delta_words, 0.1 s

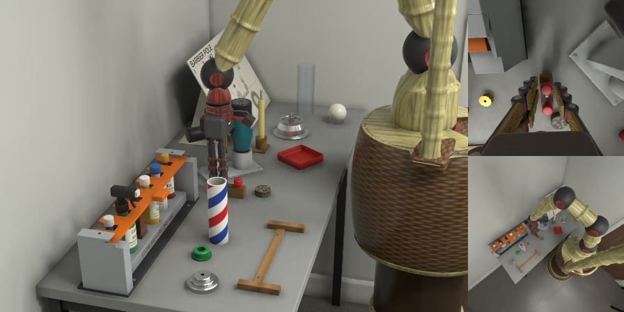R -48 820 1647, 1 100 0, 29 0 96, 30. Camera 874, -1 42 91, 100 2 0

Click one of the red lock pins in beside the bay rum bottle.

R right 0 close 30
